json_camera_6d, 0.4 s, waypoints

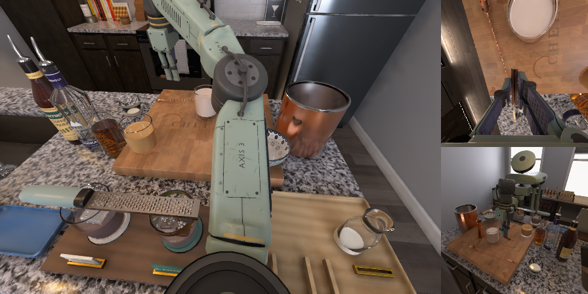R -161 -254 612, 2 60 80, -23 78 -58, 11. Base. Head 5 45. Camera 428, 0 -71 -71
{"arm": {"position": [-0.161, -0.254, 0.612], "rotation": [0.974, 0.171, -0.151, -0.227, 0.780, -0.583], "gripper": 0.011}, "base": [0.000, 0.000, 0.000], "head": [0.088, 0.784]}

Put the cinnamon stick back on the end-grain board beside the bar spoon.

{"arm": {"position": [-0.161, -0.213, 0.665], "rotation": [0.974, 0.168, -0.155, -0.228, 0.729, -0.646], "gripper": 0.000}, "base": [0.000, 0.000, 0.000], "head": [0.089, 0.783]}
